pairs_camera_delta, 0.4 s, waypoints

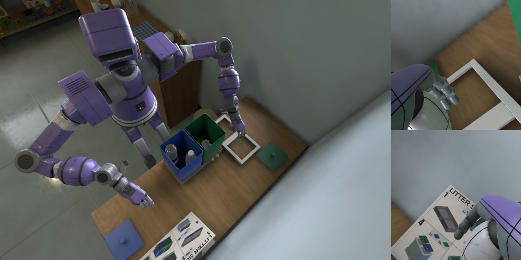R -210 319 851, 33 65 68, 76 25 -60, 27, tips 15 18 124, 15 76 125, 6 43 74, -10 40 66. L 246 18 1203, -3 48 88, -61 -70 37, 58, tips 15 -10 125, 21 -83 126, 4 -83 125, -12 -84 121. Base. Camera 1145, 2 -48 -88

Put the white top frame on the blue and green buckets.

R: position x=+1 y=-1 z=+0 grip=+1 thumb thumb_x=+0 thumb_y=+0 thumb_z=+0 index index_x=+0 index_y=+0 index_z=+0 middle middle_x=+0 middle_y=+1 middle_z=-1 ring ring_x=+0 ring_y=+0 ring_z=+0 | L: position x=-1 y=+19 z=+29 rotation rx=-0.3 ry=+0.5 rz=-0.2 grip=+1 thumb thumb_x=+0 thumb_y=+0 thumb_z=+0 index index_x=+0 index_y=+0 index_z=+0 middle middle_x=+0 middle_y=+0 middle_z=+0 ring ring_x=+0 ring_y=+0 ring_z=+0 | base forward=+0 left=+0 turn_left=+0.0
